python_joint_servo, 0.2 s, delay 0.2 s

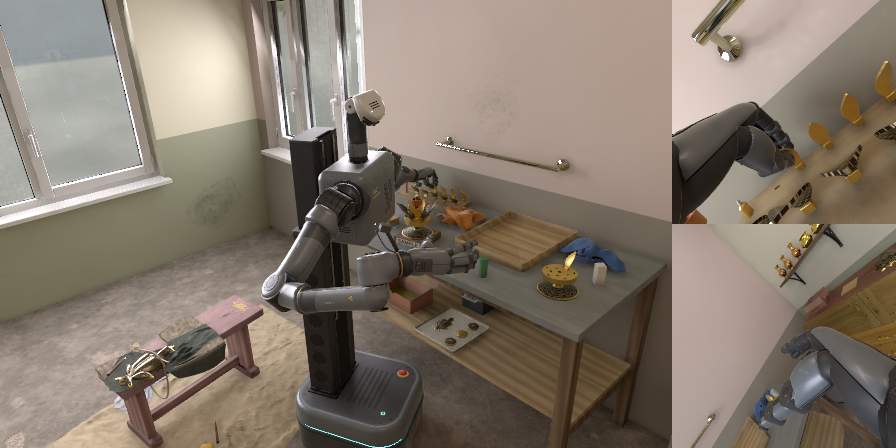R joints -22 50 36 111 -50 55 -154, 439 -344 365, 20 98 -6, 98 -20 -2, 96, tips 17 -10 123, 28 100 125, 6 105 125, -18 104 121. L joints -32 19 76 76 -94 28 123, 73 837 71, 25 52 -81, -42 -70 -58, 1, tips 17 -36 124, 24 -54 125, 6 -54 125, -13 -40 67. Torso joints 575. Base. Camera 692 -1453 933, -42 81 -41, 90 43 -7
right.servo_j([-0.383, 0.881, 0.625, 1.945, -0.876, 0.968, -2.694])
right.gripper.move(0.096)
right.move_thumb(0.017, -0.010, 0.123)
right.move_index(0.028, 0.100, 0.125)
right.move_middle(0.006, 0.105, 0.125)
right.move_ring(-0.018, 0.104, 0.121)
left.servo_j([-0.558, 0.339, 1.325, 1.331, -1.649, 0.496, 2.149])
left.gripper.move(0.001)
left.move_thumb(0.017, -0.036, 0.124)
left.move_index(0.024, -0.054, 0.125)
left.move_middle(0.006, -0.054, 0.125)
left.move_ring(-0.013, -0.040, 0.067)
torso.move(0.575)
base.move(0.000, 0.000, 0.000)

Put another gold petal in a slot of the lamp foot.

right.servo_j([-0.383, 0.881, 0.626, 1.943, -0.875, 0.970, -2.695])
right.move_thumb(0.017, -0.011, 0.122)
right.move_index(0.029, 0.104, 0.124)
right.move_ring(-0.018, 0.105, 0.121)
left.servo_j([-0.586, 0.339, 1.328, 1.366, -1.673, 0.506, 2.205])
left.gripper.move(0.000)
left.move_thumb(0.020, -0.062, 0.113)
left.move_index(0.023, -0.043, 0.120)
left.move_middle(0.006, -0.043, 0.118)
left.move_ring(-0.013, -0.041, 0.062)
